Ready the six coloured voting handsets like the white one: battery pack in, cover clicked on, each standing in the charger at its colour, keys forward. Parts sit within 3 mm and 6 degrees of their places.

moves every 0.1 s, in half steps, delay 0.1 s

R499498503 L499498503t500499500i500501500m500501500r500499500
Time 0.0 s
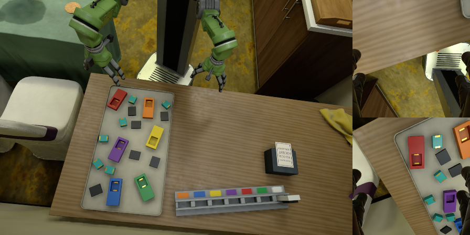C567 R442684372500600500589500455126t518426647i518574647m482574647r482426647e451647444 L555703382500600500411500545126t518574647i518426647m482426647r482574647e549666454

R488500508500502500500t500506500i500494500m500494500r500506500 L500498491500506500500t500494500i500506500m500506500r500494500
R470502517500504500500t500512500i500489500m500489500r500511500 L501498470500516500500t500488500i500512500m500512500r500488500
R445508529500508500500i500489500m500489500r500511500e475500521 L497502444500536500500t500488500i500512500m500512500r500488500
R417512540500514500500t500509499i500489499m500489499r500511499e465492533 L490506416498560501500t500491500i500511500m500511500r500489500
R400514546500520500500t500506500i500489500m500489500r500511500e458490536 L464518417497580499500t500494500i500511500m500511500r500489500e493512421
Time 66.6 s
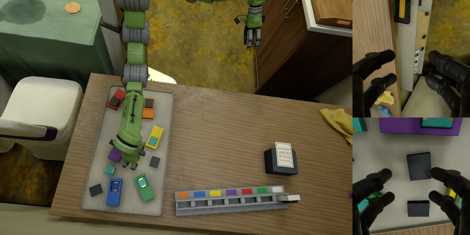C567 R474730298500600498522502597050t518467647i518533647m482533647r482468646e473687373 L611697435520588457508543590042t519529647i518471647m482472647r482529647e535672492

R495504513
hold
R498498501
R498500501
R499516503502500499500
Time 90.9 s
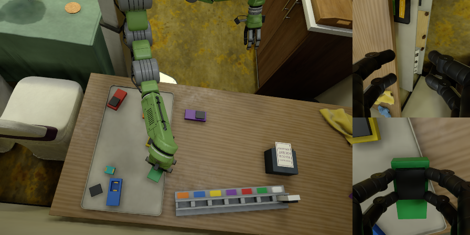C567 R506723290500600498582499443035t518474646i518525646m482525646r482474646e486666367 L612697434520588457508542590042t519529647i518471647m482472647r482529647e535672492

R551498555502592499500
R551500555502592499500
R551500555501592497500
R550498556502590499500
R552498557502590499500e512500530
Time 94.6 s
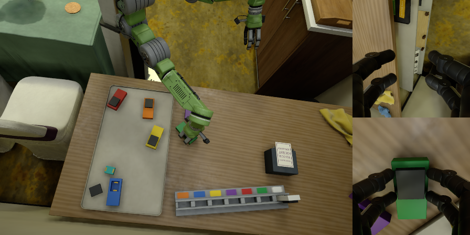C567 R538735324500600500423500436044t518469646i518529646m482530646r482470646e492665386 L612697434520588457508543590042t519529647i518471647m482472647r482529647e535672492

Rm500502500
hold
Ri500501500
R499498503
Rr500499500
hold
R498496501
R498492501t500502500i500498500m500498500r500502500
R499474503m500497500r500503500
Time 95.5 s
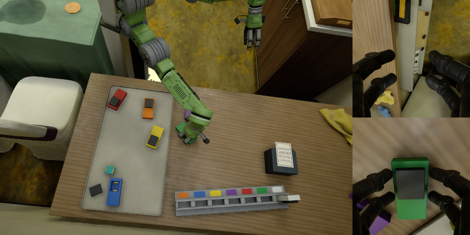C567 R538735324500600500423500436047t518469646i518531646m482531646r482468646e492665386 L612697434520588457508543590042t519529647i518471647m482472647r482529647e535672492

R496454500t500505499i500492499m500492499r500508499
R473432491500494500500t500502500i500497500m500498500r500503500
R446422480500488500500t500503500i500496500m500496500r500504500
R416436465500484500500t500500501i500501501m500502501r500499501
R394460456501480502500
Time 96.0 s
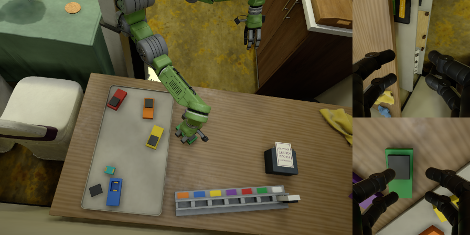C567 R528719319501600500428500431037t518473646i518526646m482526646r482474646e488662386 L612697435520588457508543590042t519529647i518471647m482472647r482529647e535672492

R385472451501478502500
R385474451501476502500i500501500r500499500
R386474453500474500500
R386474453500474500500
R386474453499474503500
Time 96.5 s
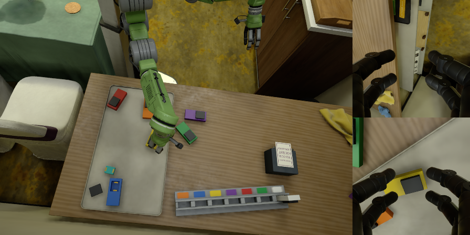C567 R498713306501600501445501416039t518472647i518528646m482528647r482472647e480661380 L612697434520588457508543590042t519529647i518471647m482472647r482529647e535672492

R389474454499474503500
R387474455498474501500
R386474453498474501500
R388474452498476501500
R388474452499478503500
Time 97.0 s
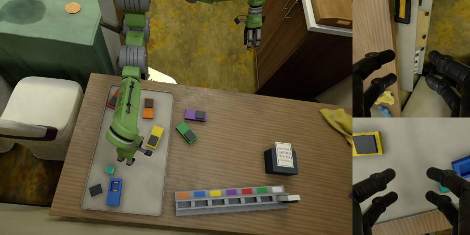C567 R468706293501600501467501406040t518472647i518528646m482528647r482472647e471658368 L612697434520588457508543590042t519529647i518471647m482472647r482529647e535672492

R389474454498480501500
R395474458496482502500
R417480467496488502500
R445484478498492501500
R473490491
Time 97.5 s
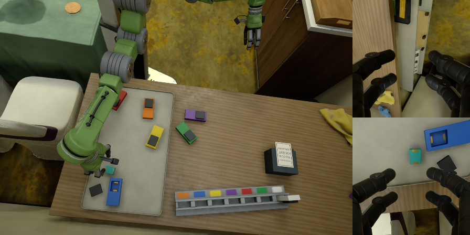C567 R444701283501600501480501402040t518472647i518528646m482528647r482472647e460652357 L611697434520588457508543590042t519529647i518471647m482472647r482529647e535672492

R491496500
R499498503
hold
hold
hold
R499502503 L499502503
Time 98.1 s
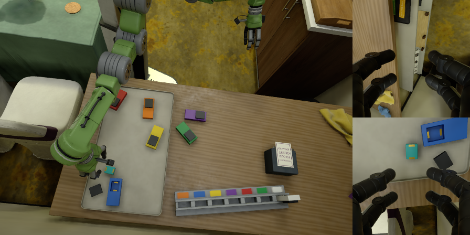C567 R443701282501600500481500402040t518472647i518528646m482528647r482472647e460652356 L612697434520588457508543590042t519529647i518471647m482472647r482529647e535672492

R499512503e502516499 L499512503e500514500
R499528503e500532500 L499528503e500530500
R499542503e500542500 L499542503e500542500
R499550503e500548500 L499552503e498548501
R499548503e500548500 L499550503e498548501
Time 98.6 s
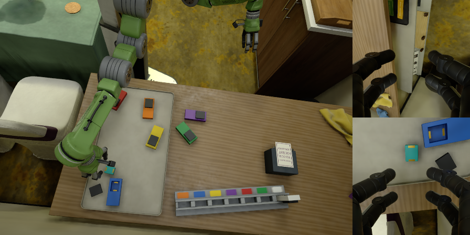C567 R443710282500600500481500402040t518472647i518528646m482528647r482472647e460661356 L612706434520588457508542590042t519529647i518471647m482472647r482529647e535680492

R499546503e500548500 L499546503e500546500
R499542503e500546500 L499542503e500544500
R499542503e500544500 L499542503e500544500
R499540503e502544499 L499542503e500544500
R501540502e502544499 L499542503e500544500
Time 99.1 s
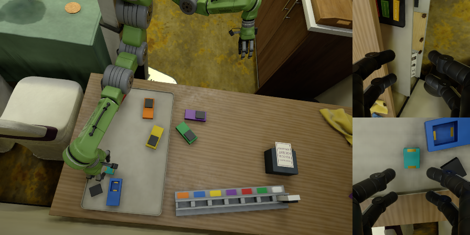C567 R443722282500600500480500402040t518472647i518528646m482528647r482472647e460673356 L612718434520588457508543590042t519529647i518471647m482472647r482529647e535693492

R501538502e502542499 L499538503e502542499
R499528503e500534500 L498528501e504536498
R497512504 L498514501e504522498
L499502503e504508498
R499498503 Le502500499
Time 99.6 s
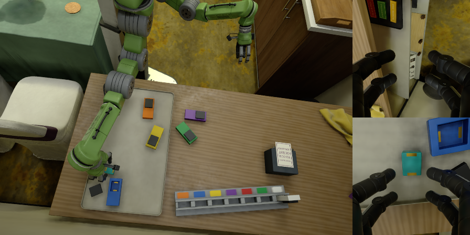C567 R443728282500600500480500402040t518472647i518528646m482528647r482472647e460680356 L611724434520588457508543590042t519529647i518471647m482472647r482529647e535700492

hold
hold
R500518500
R500536500499500503500t500502500i500498500m500498500r500502500
R500544500t500504499i500495499m500494499r500505499
R499540503t500502500i500498500m500497500r500502500
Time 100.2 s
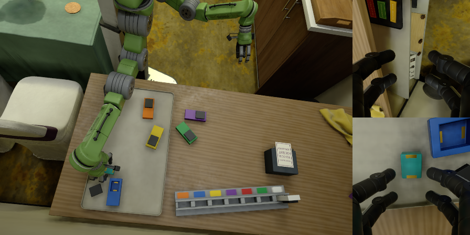C567 R443733282499600500480500402038t518473647i518527646m482527647r482473647e460684356 L611724434520588457508543590042t519529647i518471647m482472647r482529647e535700492

R499524503t500505500i500496500m500495500r500505500
R499510503t500501500i500498500m500498500r500502500
Rt500505499i500492498m500492498r500508498
Rt501500500i500501500m500499500r500501500
Rt500504499i500496499m500495499r500504499
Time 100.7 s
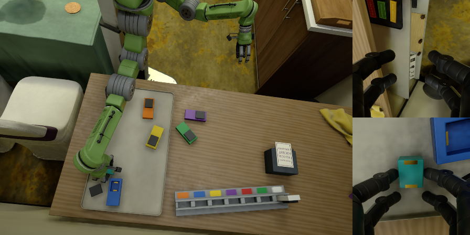C567 R443738282499600500480500402029t518477646i518523646m482520646r482479646e460686357 L611724434520588457508543590042t519529647i518471647m482472647r482529647e535700492

Rt500507498i500491498m500493498r500507498
Rt500509497i500487496m500489496r500511496
Rr500509497
R499496503t500509497i500487496m500494498r500506498
R499480503t500509498i500488497r500502500
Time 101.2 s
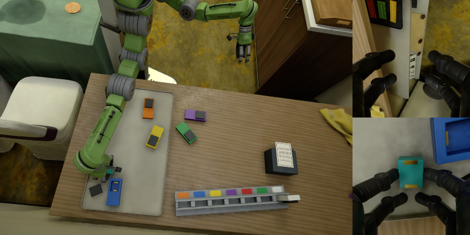C567 R443738282499600500480500402027t519479646i518522646m482510642r482489642e460686357 L611725434520588457508543590042t519529647i518471647m482472647r482529647e535700492

R500462500500494500500t500508498i500489497m500500501r500499501
R505450491500470500500t500506499i500492498m500504502r500497502
R511448481500442500500t500504499i500494498m500506502r500495502
R517462472499422498500t500503499i500495499m500506502r500494502
R521482465502412499500i500497500m500506502r500494502
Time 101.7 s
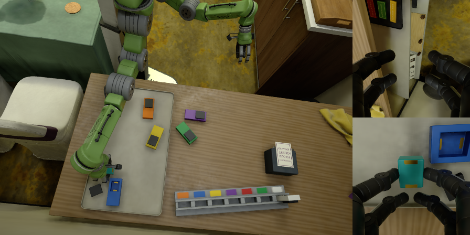C567 R445728279499600499510500400028t518478646i518522646m482513644r482487644e461680352 L611724434520588457508543590042t519529647i518471647m482472647r482529647e535700492

R520494464500408500500t500502500
R520498464499408498500i500497500m500504501r500496501
R521502465499408498500t500501500
R520504464498410501500i501498499
R520506464498412501500m500502500r500498500
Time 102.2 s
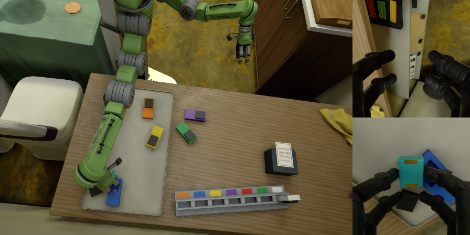C567 R450728269500600501581500441029t518478647i518523647m482518646r482481646e462678342 L611725434520588457508543590042t519529647i518471647m482472647r482529647e535700492

R520508464497418499500i501498499
R518508469497436499500
R513506476497456499500t500503499i501496499m500499500r500501500
R505502488498476501500t500505498i501493498m500495499r500505499e503504488 Le502498499
R502498499498492501500t500506498i501491497m500494498r500506498
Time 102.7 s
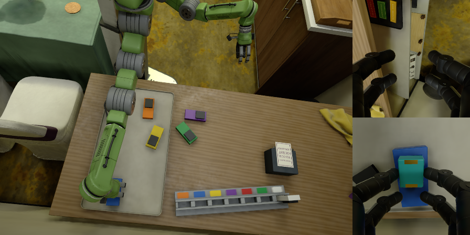C567 R455730260501600500600499496029t518478647i518523647m482519646r482480646e464676336 L611725434520588457508543590042t519529647i518471647m482472647r482529647e535700492

Ri501492498m500495499
Rt500504499i501493499m500498500r500502500
Rt500503499i501495499m500501501r500499501
Ri501496499m500503501r500497501
R499500503t500502500i501497499m500504501r500496501
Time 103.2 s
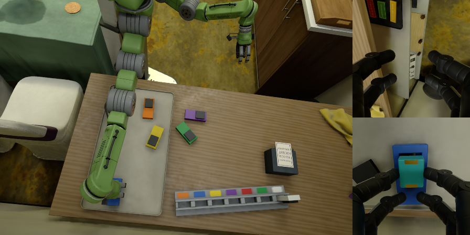C567 R455730260500600500600500497028t518478646i518523647m482515645r482484645e464677336 L611725434520588457508543590042t519529647i518471647m482472647r482529647e535700492

R496502502i501497499
R496506502498500501500t500501500i501497500
R499510503i501498499
R500516504i501498499m500501500r500499500
R499518503i501498499
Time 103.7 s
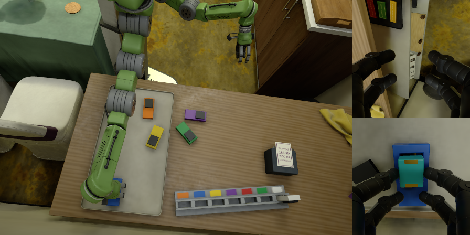C567 R455733259500600499600500497030t518478647i518523647m482518646r482481646e464679336 L611725434520588457508543590042t519529647i518471647m482472647r482529647e535700492

R499516503i501498500
Ri501498500
Rt500502499i501496499m500499500r500501500
Rt500503499i501495499m500498500r500502500
Ri501495499
Rt500502500i500498500m500499500r500501500
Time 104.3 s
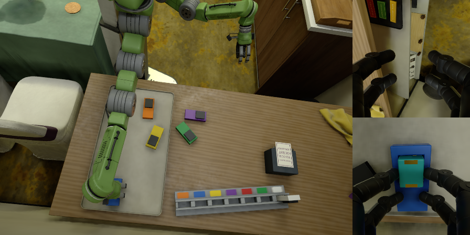C567 R455735259500600499600500497029t518478647i518523646m482518646r482482646e464680336 L611725434520588457508543590042t519529647i518471647m482472647r482529647e535700492

R500498504t500500501i500501500m500501500r500499500
Rt500499500m500503500r500497500
R499498503t500498500i500502500m500504500r500496500
Rt500497500i500502500m500504500r500496500
R499496503t500496500i500503500m500504500r500496500
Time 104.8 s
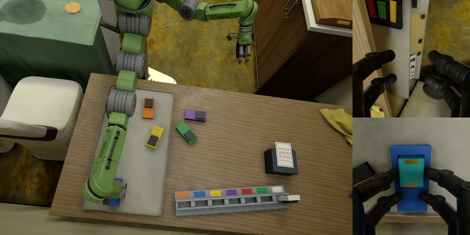C567 R455735259500600499600500497032t518476647i518525646m482521646r482479646e464680336 L611725434520588457508543590042t519529647i518471647m482472647r482529647e535700492

R497486504500502500500t500495500i500506500m500505500r500495500
R497470504500506500500t500493499i500508500m500509500r500491500
R486462503499526498500t500494500i500505500m500509501r500492501
R469466504499556498500
R452478506500578500500t500499500
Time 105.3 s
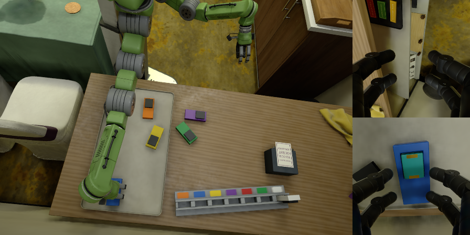C567 R450728260500600499595500469048t518468647i518532646m482531647r482469647e462676336 L612725434520588457508543590042t519529647i518471647m482472647r482529647e535700492

R447494506502588499500
R449504505502590499500
R448508503500586500500e474486497 Le502498499
R453508503500572500500e478490500
R460508504500554500500
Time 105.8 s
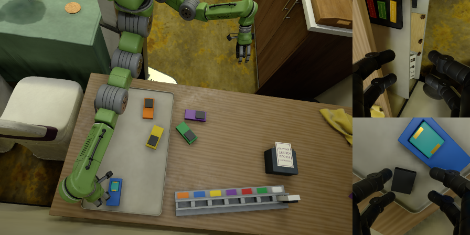C567 R437730260500600500549500413048t518468647i518532646m482532647r482469647e455670335 L611724434520588457508543590042t519529647i518471647m482472647r482529647e535700492

R473504504498532501500
R487502504498514501500
hold
hold
hold
hold
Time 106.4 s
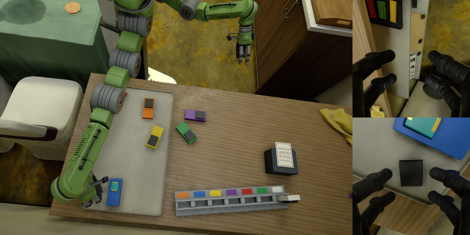C567 R435731260500600500540500408048t518468647i518532646m482532647r482469647e454669335 L611725434520588457508543590042t519529647i518471647m482472647r482529647e535700492

hold
R502496504
hold
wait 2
R498518505
R497536504t500502500i500498500m500498500r500501500
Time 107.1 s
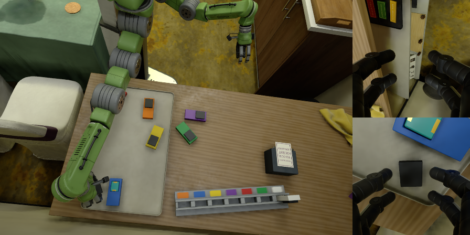C567 R435732260500600500540500408048t518468647i518532646m482532647r482469647e454670335 L611725434520588457508543590042t519529647i518471647m482472647r482529647e535700492

R499544503502498499500t500504499i500495499m500494499r500506499
R499536503t500502500i500498500m500498500r500502500
R500524504t500505500i500495500m500495500r500505500
R499510503
Ri500495499m500495499r500505499
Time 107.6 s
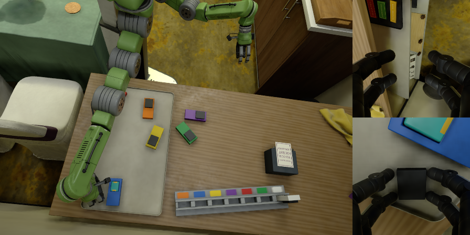C567 R435740260500600501541500409039t518472646i518528646m482527646r482472647e454673335 L611725434520588457508543590042t519529647i518471647m482472647r482529647e535700492

Rt500506498i500490497m500489497r500512497
Rt500508497i500487496m500485496r500515496
hold
Rm500488497
hold
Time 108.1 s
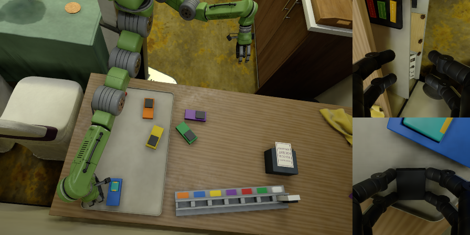C567 R435740260500600500541500409035t518474646i518525646m482525646r482474646e454673335 L611725434520588457508543590042t519529647i518471647m482472647r482529647e535700492

R500498504r500513497
R500482504500498500500
R502464504500488500500
R512446505499460498500
R527444509499432498500
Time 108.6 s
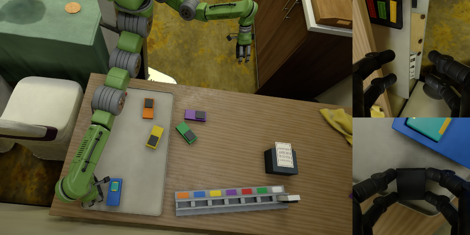C567 R436734260500600500552500415035t518474646i518525646m482525646r482474646e454671335 L611724434520588457508542590042t519529647i518471647m482472647r482529647e535700492

R542460513500416500500
R554484516500410500500
R561502515500410500500
R560506513500418500500
R551506513500436500500
